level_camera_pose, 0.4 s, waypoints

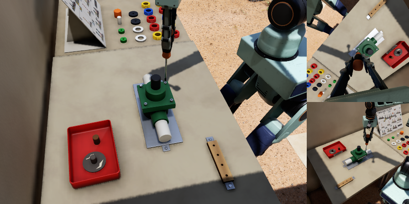R 47 445 662, 0 100 1, -29 0 -96, 30. Base. Camera 717, 0 74 67, 100 -1 0
R512611416500600501471500404030 B500500500

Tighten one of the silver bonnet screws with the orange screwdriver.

R512613416500600500469501405000
